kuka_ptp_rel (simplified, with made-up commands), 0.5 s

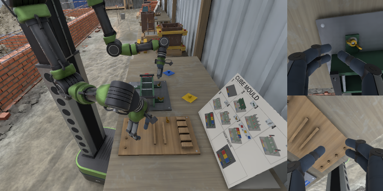R joints 24 7 105 42 -105 105, 493 -322 1014, 1 0 -100, -42 -91 0, 39, tips 0 -29 145, 12 28 147, -12 28 146. L joints 18 4 93 40 -109 87, 453 273 926, -10 0 -99, 5 -100 0, 12, tips 0 13 142, 12 -16 145, -12 -15 145. Torso joints 772. Base. Camera 637 -702 1500, -25 76 -60, 96 27 -6

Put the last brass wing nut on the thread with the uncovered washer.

R: GRIP(39.2)
L: PTP_REL {A1 -15.91, A2 1.62, A3 0.05, A4 -2.14, A5 7.19, A6 8.08}
L: GRIP(24.5)
L: SET_thumb({thumb_x 0.0, thumb_y 19.5, thumb_z 8.7})
L: SET_index({index_x 0.0, index_y -14.8, index_z 6.0})
L: SET_middle({middle_x 0.0, middle_y -14.8, middle_z 6.0})
SET_base({forward -0.5, left -0.1, turn_left 0.02})
